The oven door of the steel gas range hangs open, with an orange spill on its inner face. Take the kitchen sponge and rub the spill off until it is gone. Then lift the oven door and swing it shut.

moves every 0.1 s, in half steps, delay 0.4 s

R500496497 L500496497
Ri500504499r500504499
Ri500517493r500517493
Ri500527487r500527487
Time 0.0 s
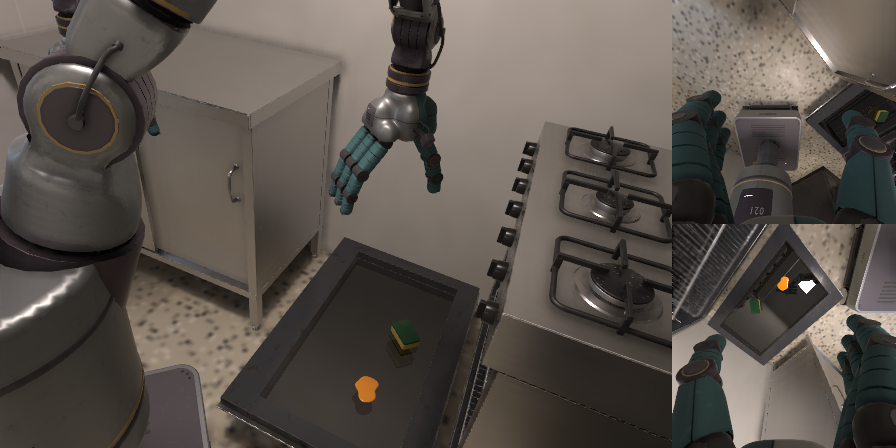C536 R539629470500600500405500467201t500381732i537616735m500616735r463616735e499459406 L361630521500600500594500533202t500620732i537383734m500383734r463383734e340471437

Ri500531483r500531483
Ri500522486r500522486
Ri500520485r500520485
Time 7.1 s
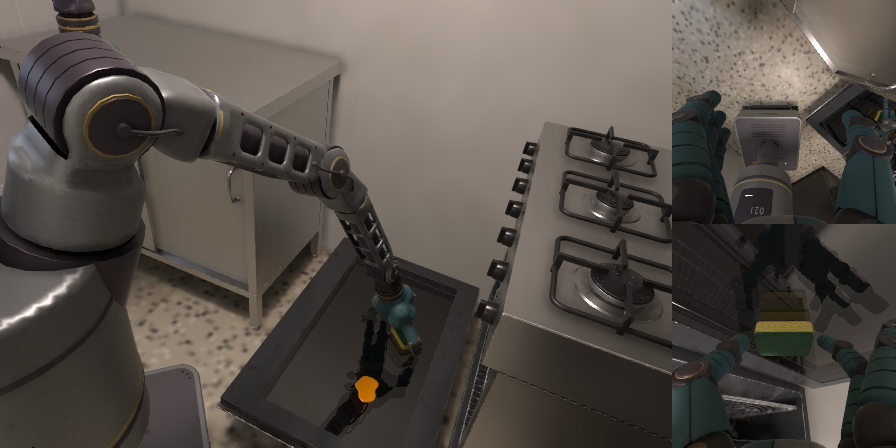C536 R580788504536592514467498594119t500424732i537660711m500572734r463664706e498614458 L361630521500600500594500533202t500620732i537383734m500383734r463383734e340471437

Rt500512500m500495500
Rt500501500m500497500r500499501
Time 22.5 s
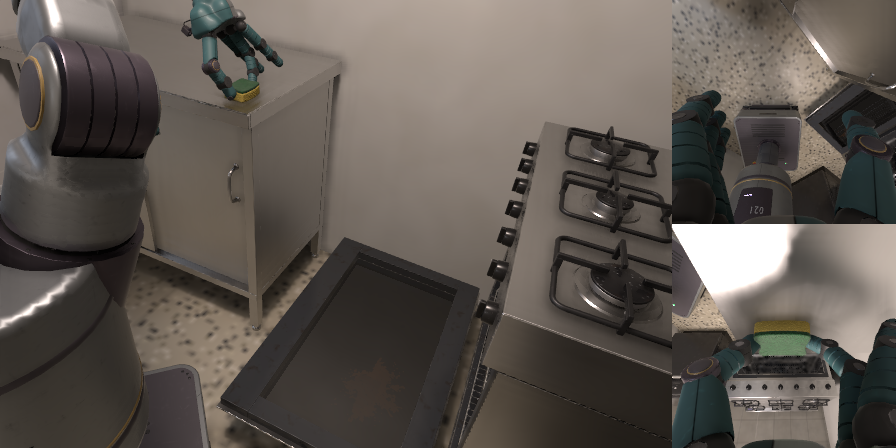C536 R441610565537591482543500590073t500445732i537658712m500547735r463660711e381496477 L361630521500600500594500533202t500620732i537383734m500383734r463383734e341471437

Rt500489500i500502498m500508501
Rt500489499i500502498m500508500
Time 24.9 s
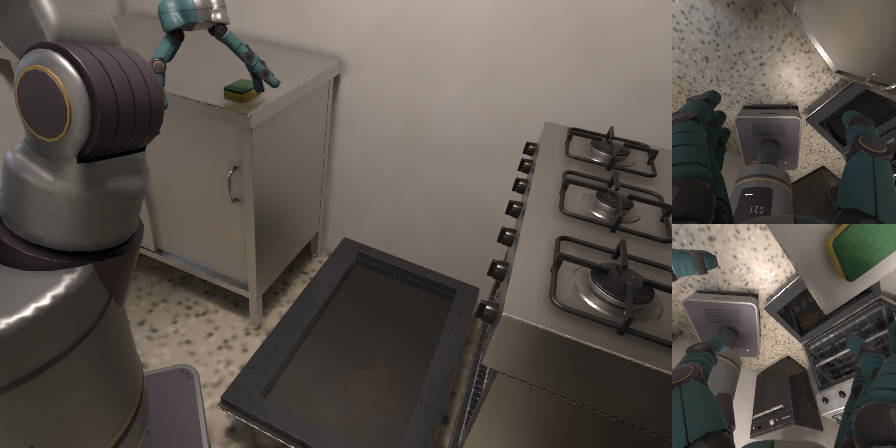C536 R429602520515598484590493542201t500383726i537664706m500623727r463654715e375464443 L361630521500600499594500533202t500620732i537383734m500383734r463383734e341471437

R484632491505524504500t500495498m500504498r500504496e504544578
R487636500506520502500t500496499m500503499r500504496e506556589 L498498499
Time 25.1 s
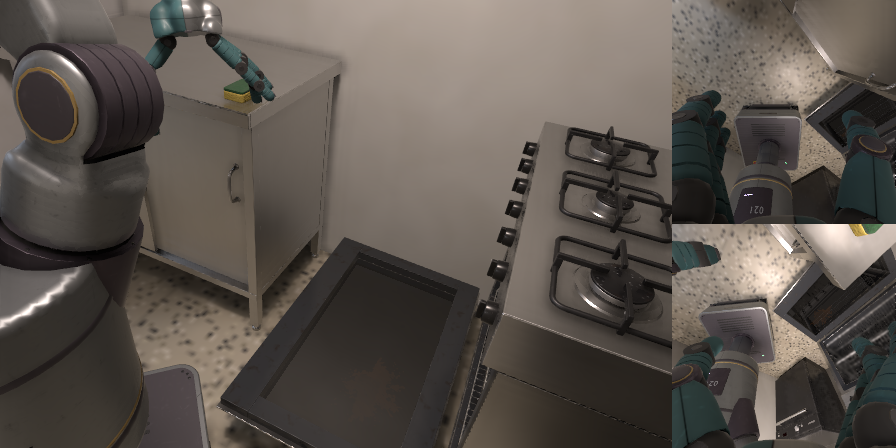C536 R427603509510599487596493526201t500379725i537664706m500630724r463657713e373460435 L361630521500600499594500533202t500620732i537383734m500383734r463383734e341471437

R487636500508520503500t500496499m500503499e514560588
R488634499511520506500t500497499m500503499e524560588
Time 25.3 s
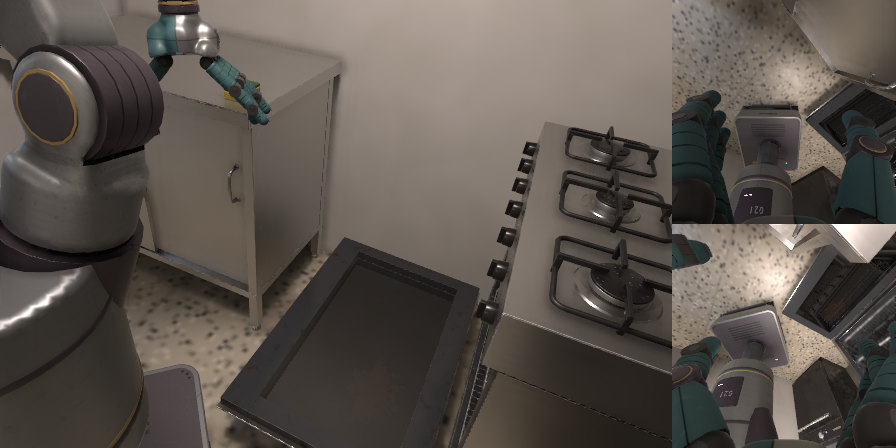C536 R424615501505599488600496507201t500375723i537664706m500638720r463659711e375458434 L361630521500600500594500533202t500620732i537383734m500383734r463383734e341471437

R490634500512520504500t500496499m500503499e536562589
R489634502512520504500t500496498m500503499e546564589
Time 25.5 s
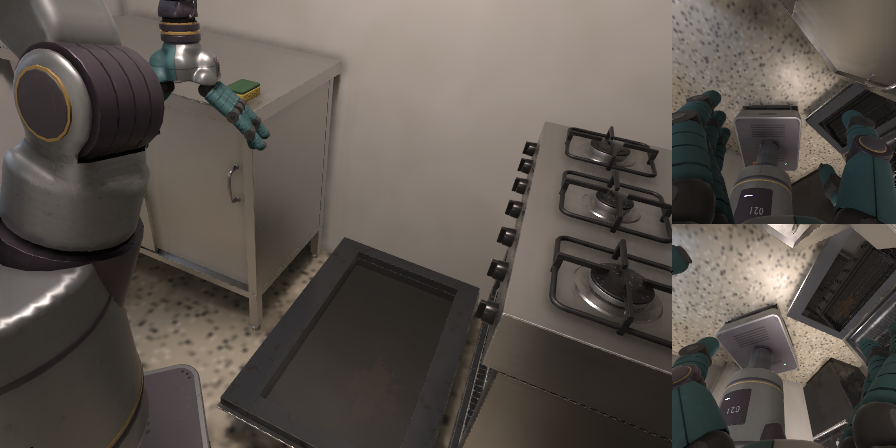C536 R422630501504599488600496499201t500372722i537664706m500640719r463662708e375463442 L361630521500600500594500533202t500620732i537383734m500383734r463383734e341471437

R486634502512520504500t500496498m500503499e546576589
R488634503512520504500t500495498m500503499e559580589
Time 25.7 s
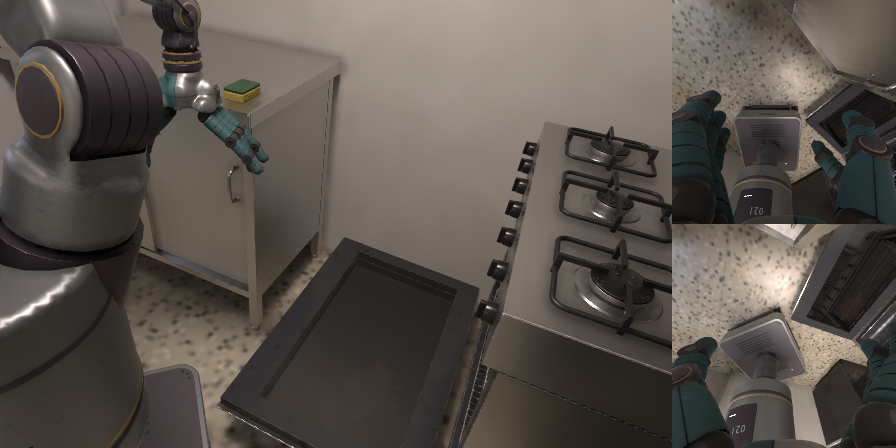C536 R421645501502599489600497492201t500370722i537664706m500642718r463664706e376470451 L361630521500600500594500533202t500620732i537383734m500383734r463383734e341471437

R489632502512520504500t500490496m500503499e579580589
R489622502511520506500t500486493m500504498e589578581
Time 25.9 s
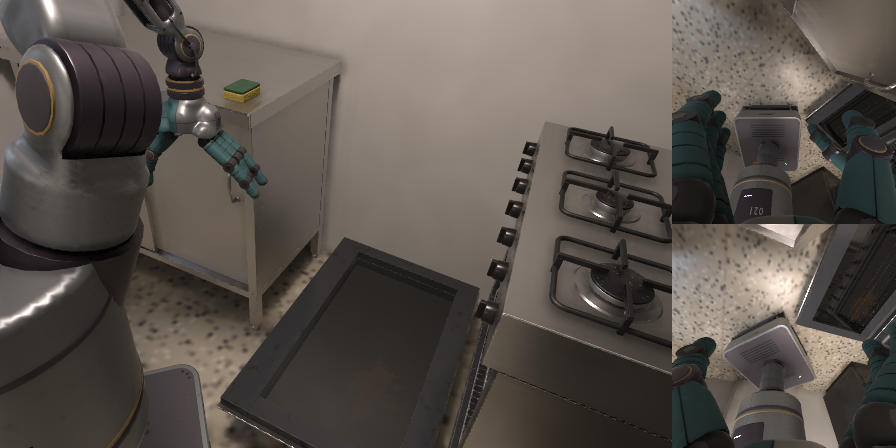C536 R420660501501600491599498484201t500367721i537664706m500644717r463664706e377477461 L361630521500600500594500533202t500620732i537383734m500383734r463383734e341470437

R489612502511518506500t500488493m500504498e583580572
R489610504509516504500t500492495m500504498e544594558
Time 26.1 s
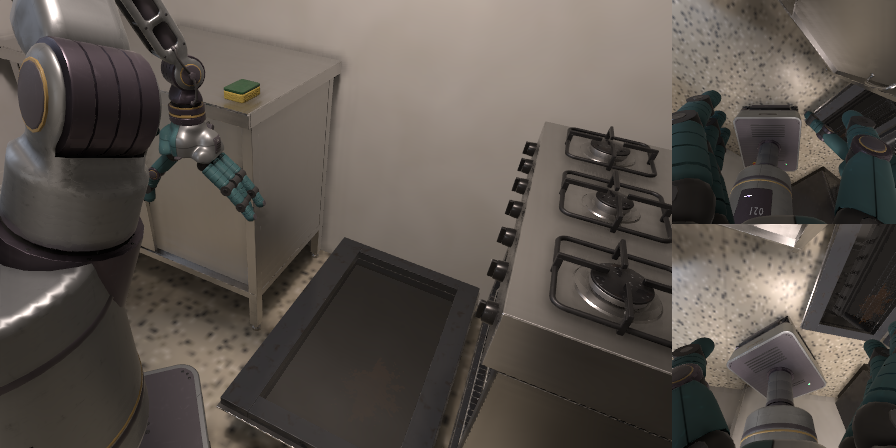C536 R418675501499600493597499477201t500365720i537664706m500647716r463664706e380486470 L361630521500600500594500533202t500620732i537383734m500383734r463383734e341471437

R489618504508514503500m500504498e520614550
R489626504508512503500m500504498e499632542
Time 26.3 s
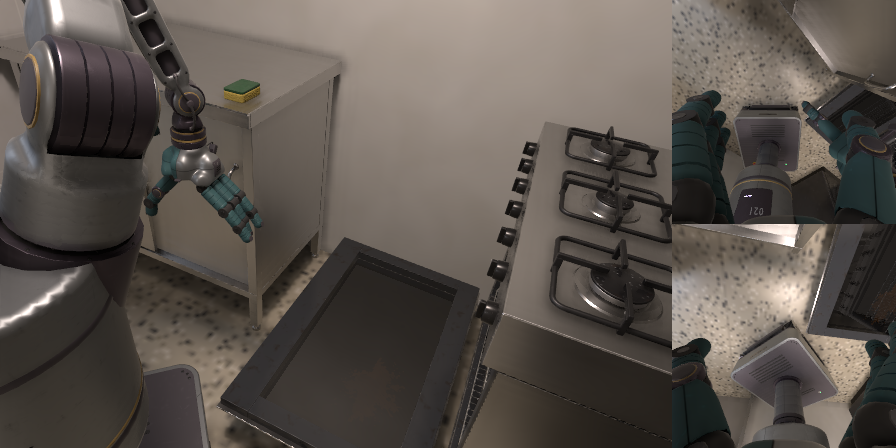C536 R417689501498600496595500469201t500359717i537664706m500649716r463664706e385495479 L361630521500600500594500533202t500620732i537383734m500383734r463383734e341471437

R492632507m500504497e473644530
R494636505506502502500m500504497e457652518
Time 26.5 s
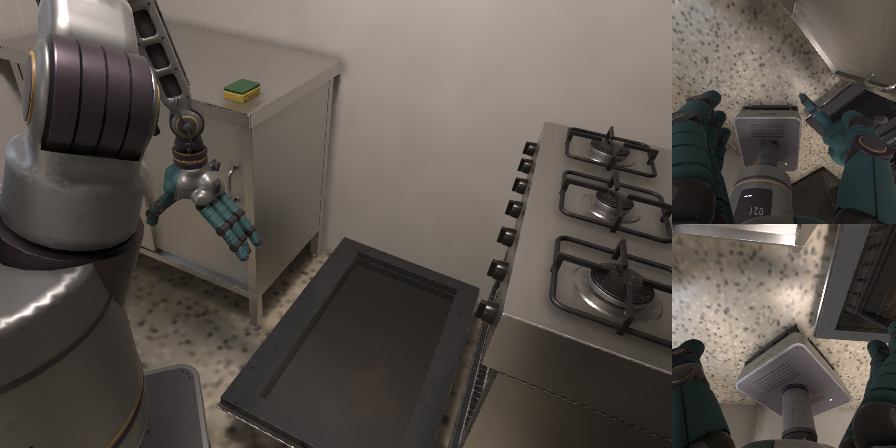C536 R416701502497600498593502463201t500351713i537664706m500651714r463664706e393504486 L361630521500600500594500533202t500620732i537383734m500383734r463383734e341470437

R492638504m500504497e455654506
R492638504e464652498 Le498510509
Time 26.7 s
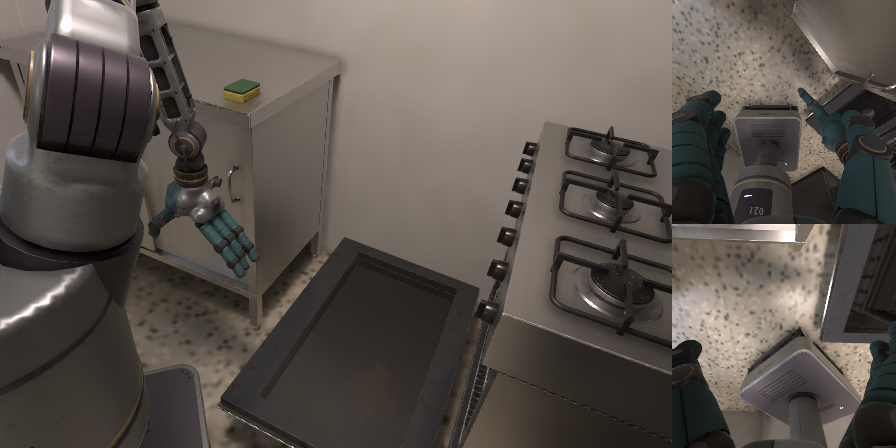C536 R415714502496600499591503458201t500349712i537664706m500654713r463664706e396515492 L361630521500600500594500533202t500620732i537383734m500383734r463383734e341471437

R492638504m500502499
R494636505m500502499
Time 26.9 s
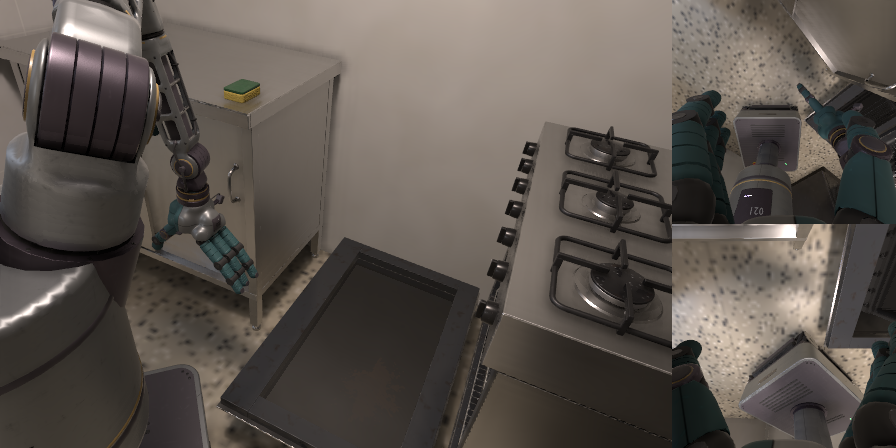C536 R415729503496600500590504456201t500349712i537664706m500657711r463664706e396529496 L361630521500600500594500533202t500620732i537383734m500383734r463383734e341471437

R492638504m500503498
R490638503m500503498
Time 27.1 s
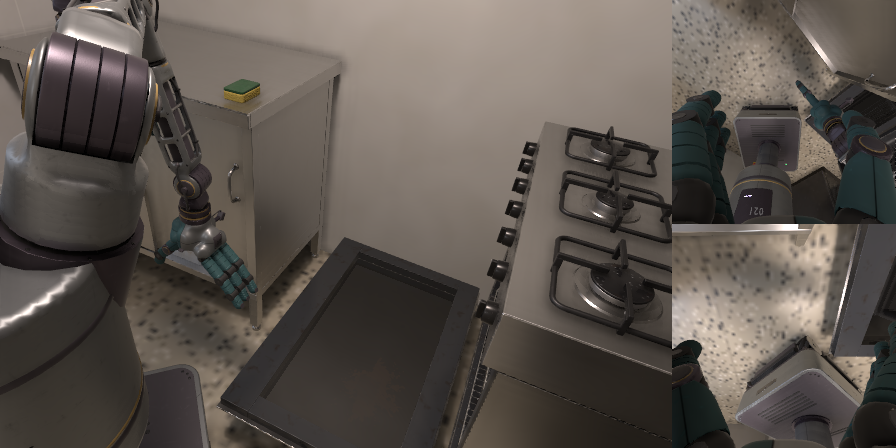C536 R414744503495600500590504456201t500349712i537664706m500659709r463664706e395544497 L361630521500600500594500533202t500620732i537383734m500383734r463383734e341470437

R492638501
R493622502
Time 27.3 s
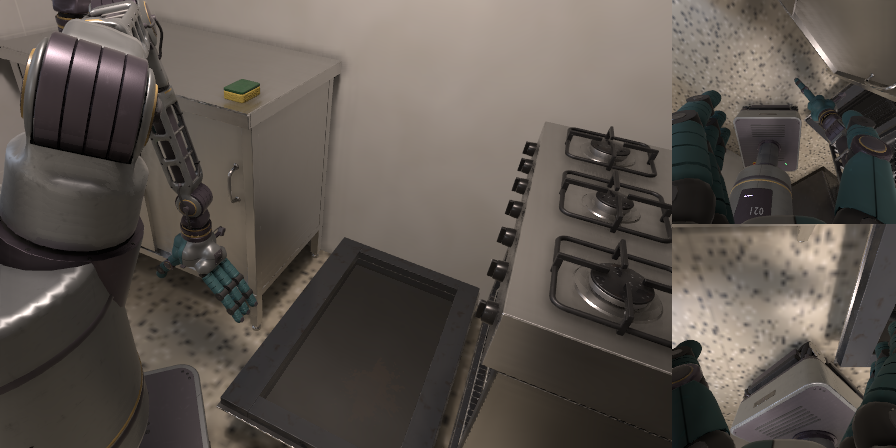C536 R414758503495600500590504456201t500349712i537664706m500661708r463664706e395559498 L361630521500600500594500533202t500620732i537383734m500383734r463383734e340471437

R496590502
R496562502
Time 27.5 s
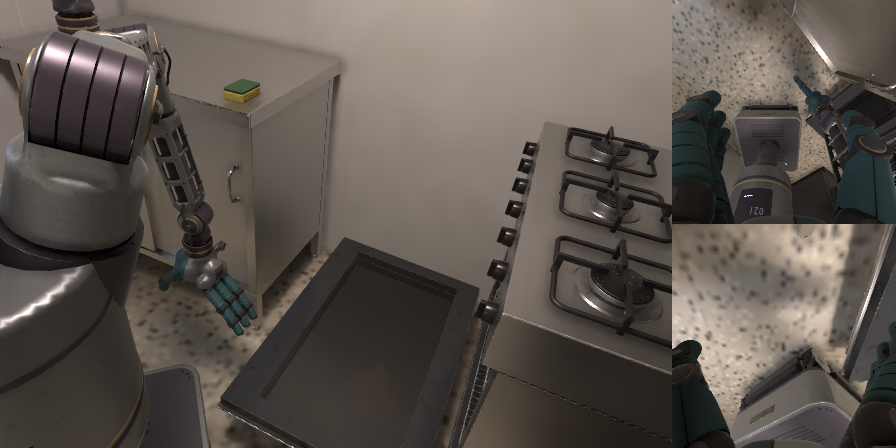C536 R413769504495600500590504456201t500349712i537664706m500662708r463664706e398573497 L361630521500600500594500533202t500620732i537383734m500383734r463383734e340471437

R496552502
R496552502e564562478
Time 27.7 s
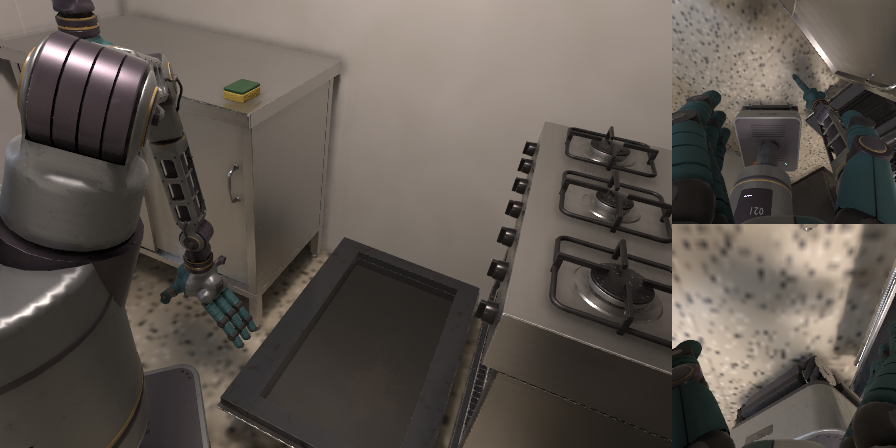C536 R413788504496600500590504456201t500349712i537664706m500664706r463664706e403587495 L361630521500600500594500533202t500620732i537383734m500383734r463383734e340471437

R504558501e599570471
R516564499
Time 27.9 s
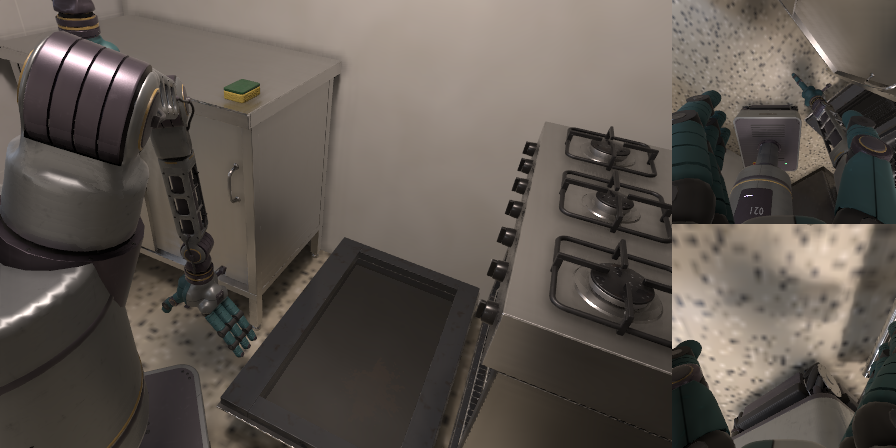C536 R412796504496600500590504456201t500349712i537664706m500664706r463664706e409597493 L361630521500600500594500533202t500620732i537383734m500383734r463383734e340471437

R526568492
R536566489
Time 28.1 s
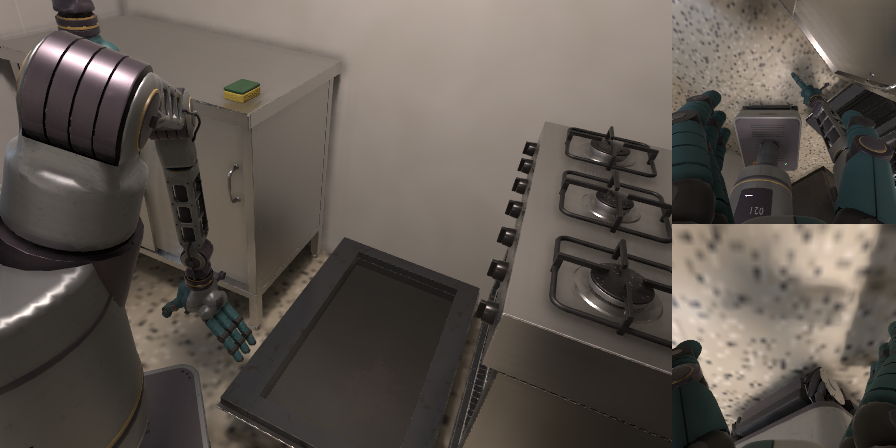C536 R412802503496600501590504456201t500349712i537664706m500664706r463664706e413603491 L361630521500600500594500533202t500620732i537383734m500383734r463383734e340471437

R544564485
R550560480
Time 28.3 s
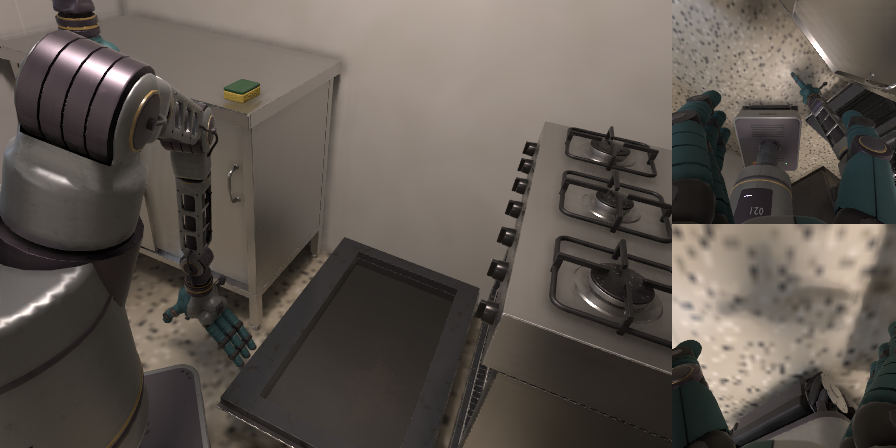C536 R412808503497600501590503457201t500349712i537664706m500664706r463664706e423609488 L361630521500600500594500533202t500620732i537383734m500383734r463383734e340471437

R552554481
R546546482
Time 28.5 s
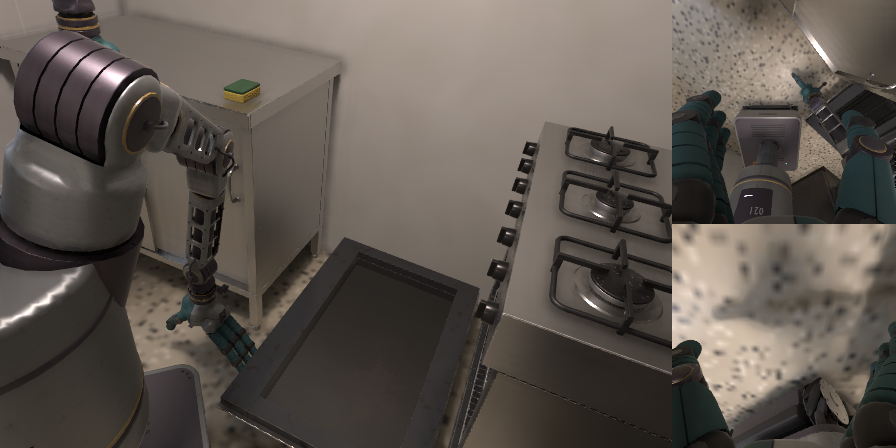C536 R415815501497600500590503457201t500349712i537664706m500664706r463664706e434618483 L361630521500600500594500533202t500620732i537383734m500383734r463383734e340471437

R538536486
R520518493
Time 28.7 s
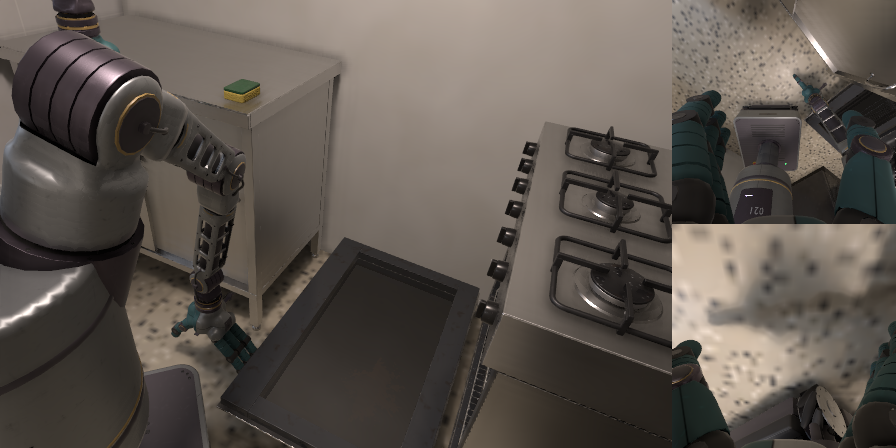C536 R419822500496600500590504456201t500349712i537664706m500664706r463664706e441626477 L361630521500600500594500533202t500620732i537383734m500383734r463383734e340471437

hold
R502496504
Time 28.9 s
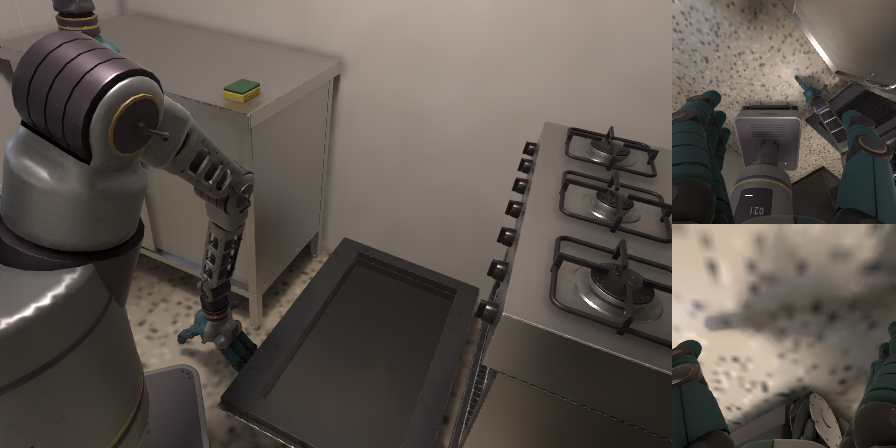C536 R425828497495600501590504456201t500349712i537664706m500664706r463664706e446633470 L361630521500600500594500533202t500620732i537383734m500383734r463383734e340471437

hold
hold
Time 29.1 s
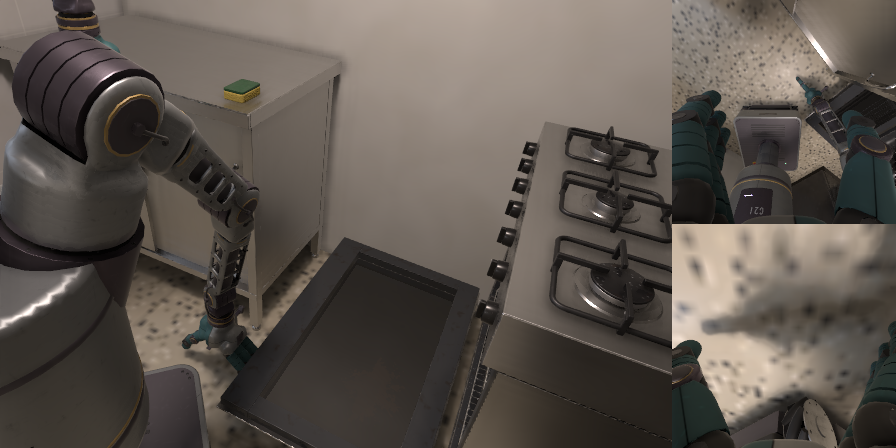C536 R428832496495600501590505456201t500349712i537664706m500664706r463664706e449638464 L361630521500600500594500533202t500620732i537383734m500383734r463383734e340471437

hold
hold
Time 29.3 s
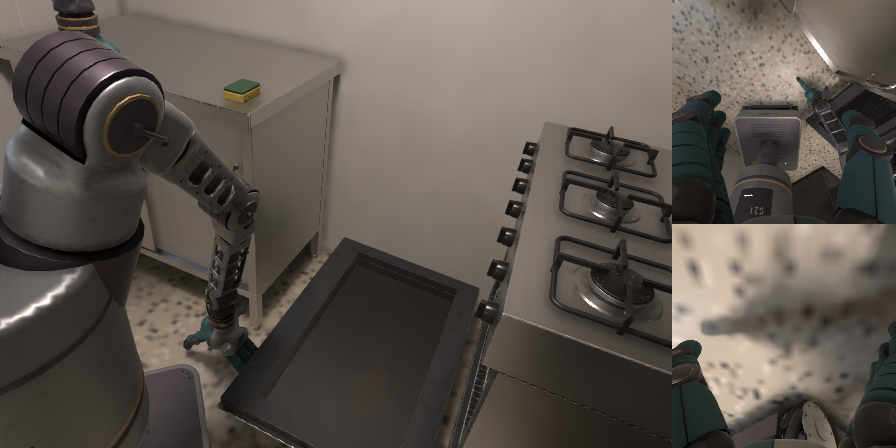C536 R428832496495600502590505456201t500349712i537664706m500664706r463664706e450639463 L361630521500600500594500533202t500620732i537383734m500383734r463383734e340471437

R498494499
hold
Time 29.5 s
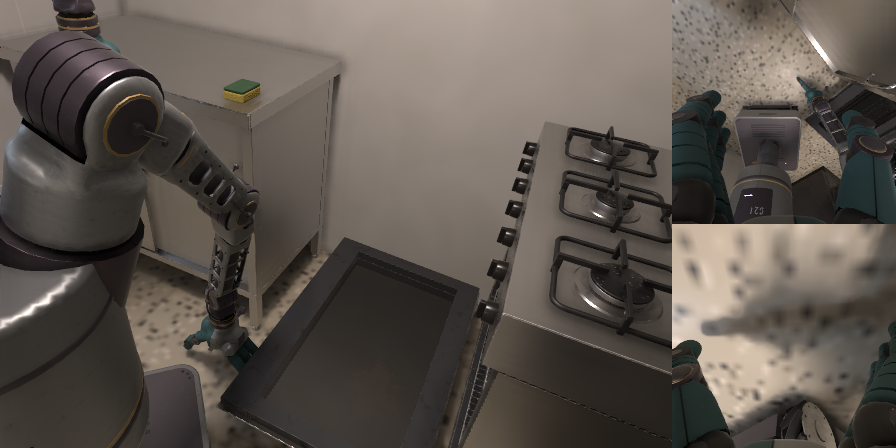C536 R429832496495600502590505456201t500349712i537664706m500664706r463664706e450639463 L361630521500600500594500533202t500620732i537383734m500383734r463383734e340471437

hold
R505482496
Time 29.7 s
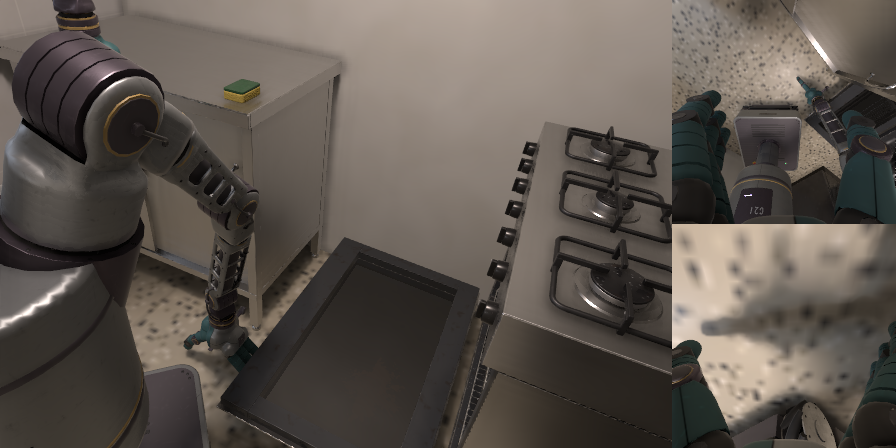C536 R429832496495600502590505456201t500349712i537664706m500664706r463664706e449639463 L361630521500600500594500533202t500620732i537383734m500383734r463383734e340471437

R509470494500500497500
R510454497
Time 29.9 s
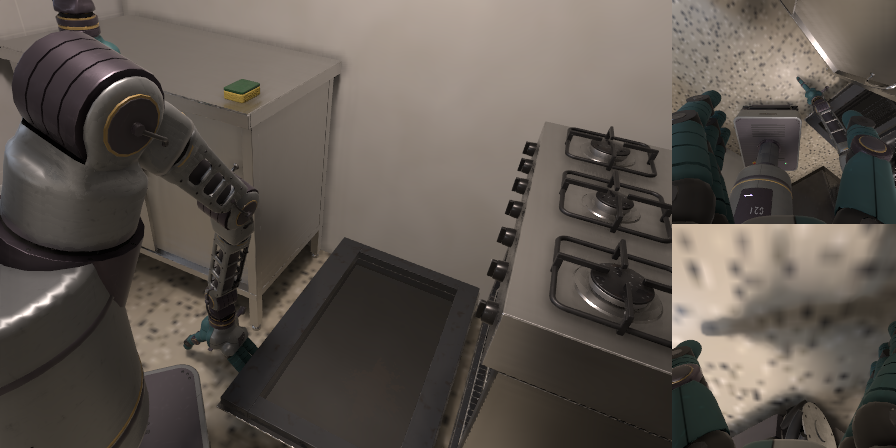C536 R428832496495600502590505456201t500349712i537664706m500664706r463664706e449639463 L361630521500600500594500533202t500620732i537383734m500383734r463383734e340471437

R506444495496498495500i500501500
R514428495494500488500i500501500r500502498e439422575
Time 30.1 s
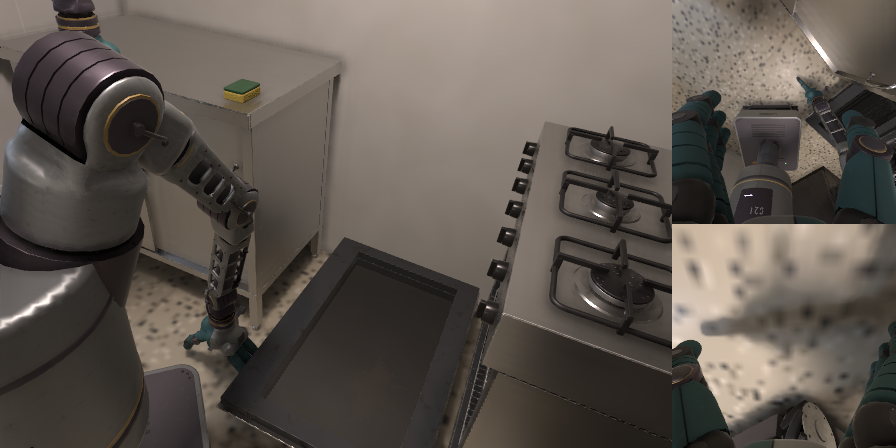C536 R428832496495600502590505456201t500349712i537664706m500664706r463664706e449639463 L361630521500600500594500533202t500620732i537383734m500383734r463383734e340471437

R519416494492500484500i500504497e411412579
R524414491492498481500i500511491m500504496r500506495e403414567 L497496498
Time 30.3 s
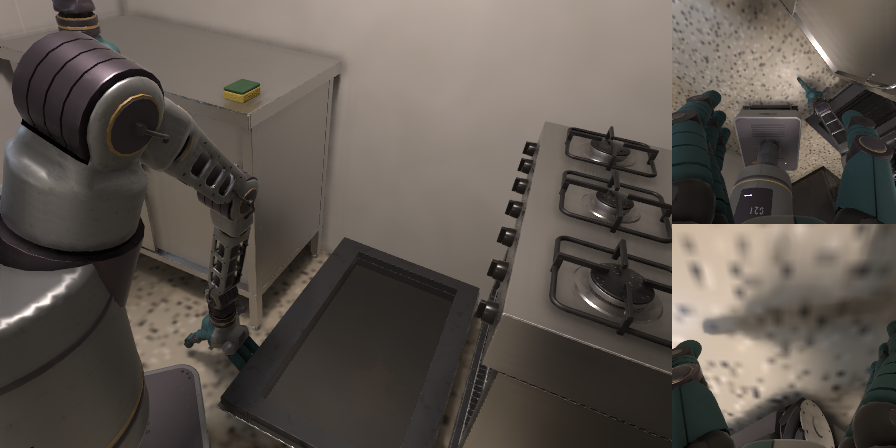C536 R429829496495600503590505456201t500349712i537662708m500664707r463664707e449635467 L361630521500600500594500533202t500620732i537383734m500383734r463383734e340471437

R533416482491498476500i500511491m500506495e403424550 L500496497
R536414479492496474500i500510492m500509493r500511491e412422541 L500496497
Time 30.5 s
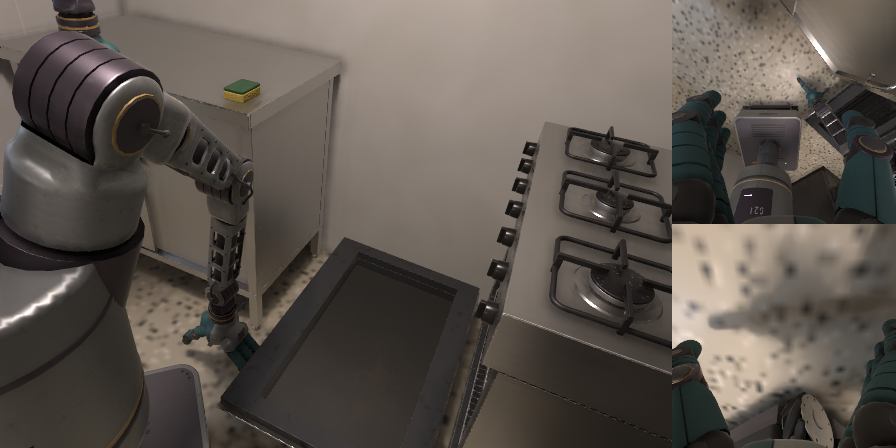C536 R428824496494600503590507456201t500349711i537658711m500659711r463658711e446630473 L361630521500600500594500533202t500620732i537383734m500383734r463383734e340471437

R540398463491494476500i500506495m500511491r500511491e419410542
R540386450488492476500e439400542
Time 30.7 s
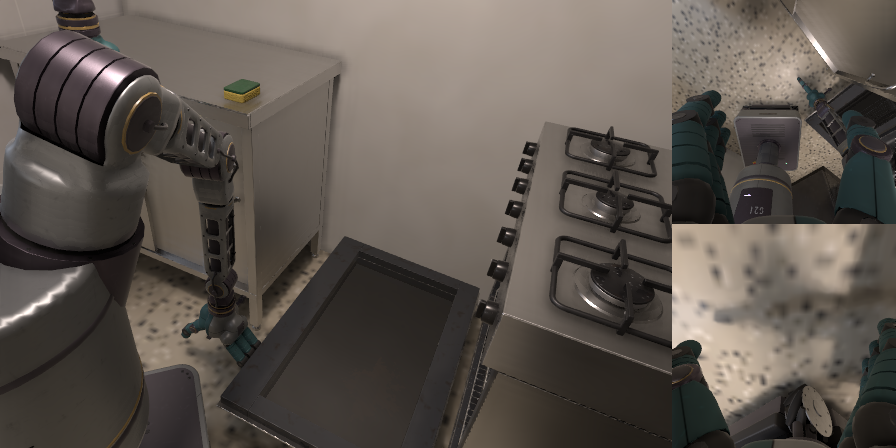C536 R428817497493600502589507455201t500349711i537653715m500653715r463653715e435621481 L361630521500600500594500533202t500620732i537383734m500383734r463383734e340471437

R543380442i500509494m500511492r500511492e458396539
R546386442m500512492r500512492e481402536
